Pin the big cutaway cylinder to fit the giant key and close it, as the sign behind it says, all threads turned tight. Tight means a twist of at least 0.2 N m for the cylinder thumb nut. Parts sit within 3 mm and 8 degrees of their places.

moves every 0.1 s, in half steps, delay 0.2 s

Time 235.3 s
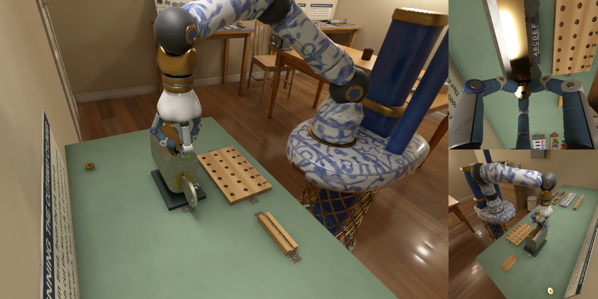C535 R480587371500600500597500475018t500483631i515509631m485509631e530516435

R500498500502620500500e516482483
R500498500500618500500
R502498500500618502500
R502498500502620500500
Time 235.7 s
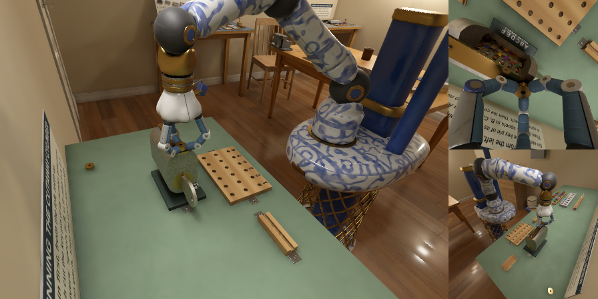C535 R480587371500600500544500410018t500483631i515509631m485509632e534512431

R502498500500618500500m514489488e514488482
R502498500500620500500
R502498500500620500500
R502498500502618500500
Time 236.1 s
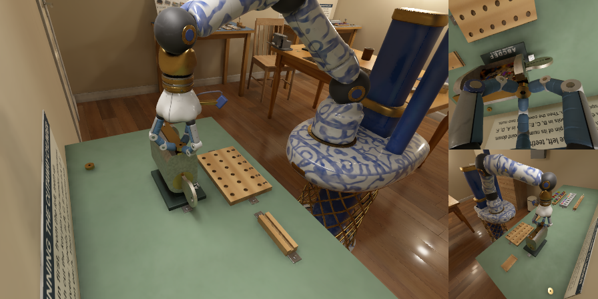C535 R480587371500600500460500408018t500483631i515509631m485509632e537508428

R502500500502618500500
R502500500500618500500
R502498500500618502500e513490486
R502500498502620502500
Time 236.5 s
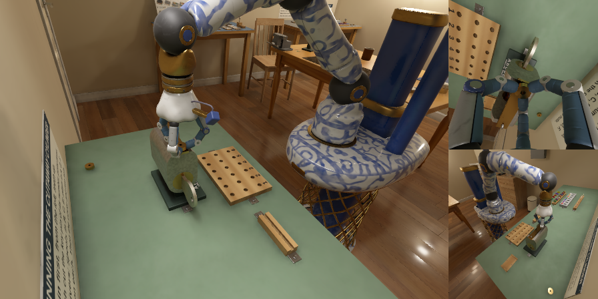C535 R480587371500600500404500471018t500483631i515508631m485509632e540506423

R502500498502618500500
R500500498500620500500i483494489m513488489
R500500498500620500500t500510494i483497490m512489490
R500498500502616500500t500506496i487504494m507488493
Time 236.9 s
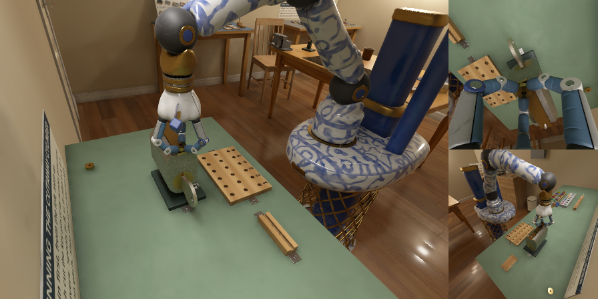C535 R480587371500600500416500554018t500483631i517503631m486510631e543504419

R500498500502598500500t500507496i485505493m507484492
R500498500500576502500t500508495i482505492m508481490
R502500500500560502500t500510494i481504490m510480488e505498497
R502500500500554500500i480505490m510479488
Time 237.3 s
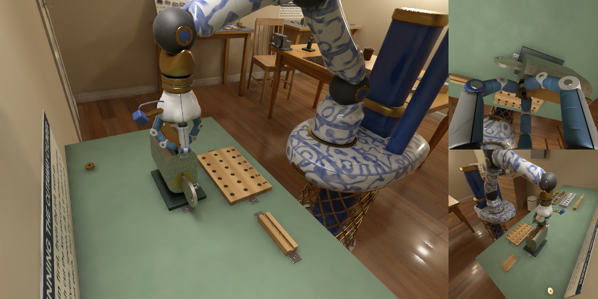C535 R480587371500600500476500597018t500484631i517500630m487513631e546504414

R502498500500542500500i480506490m509479488
R500500500500486500500i480507490m509478488
hold
Ri480507490m509478487
